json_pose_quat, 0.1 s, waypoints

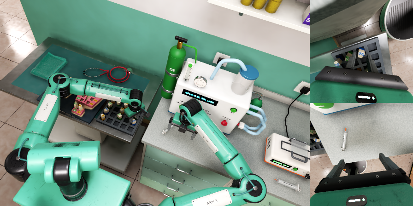R 513 -265 256, 0 0 -100, 0 -100 0, 110. L 591 15 75, 0 0 -100, -87 50 0, 34. Camera -79 -243 1248, 57 13 -81, 36 -93 11
{"right": {"position": [0.513, -0.265, 0.256], "rotation": [0.000, -1.000, 0.000, 0.002], "gripper": 0.110}, "left": {"position": [0.591, 0.015, 0.075], "rotation": [0.001, 0.502, -0.865, -0.002], "gripper": 0.034}}

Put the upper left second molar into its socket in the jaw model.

{"right": {"position": [0.512, -0.265, 0.256], "rotation": [0.000, -1.000, 0.000, 0.001]}, "left": {"position": [0.590, 0.014, 0.071], "rotation": [0.003, 0.508, -0.862, -0.001]}}
